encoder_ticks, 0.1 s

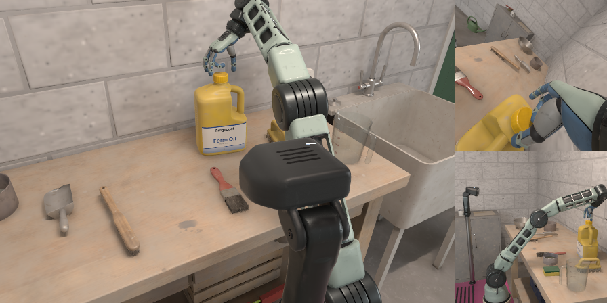R joints 5 32 -12 42 46 111 -89, 903 -80 1169, 0 1 -100, 2 100 1, 44, tips 13 -1 104, 18 79 105, 4 31 87, -10 80 102, -23 81 89. Camera -75 411 1560, 75 -39 -54, -46 -89 1
2104,2408,1908,2524,2576,3309,1036,44,13,-1,104,18,79,105,4,31,87,-10,80,102,-23,81,89

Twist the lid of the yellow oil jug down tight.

2099,2395,1907,2571,2565,3284,1011,44,13,-1,104,18,80,105,4,31,87,-10,80,102,-23,81,89
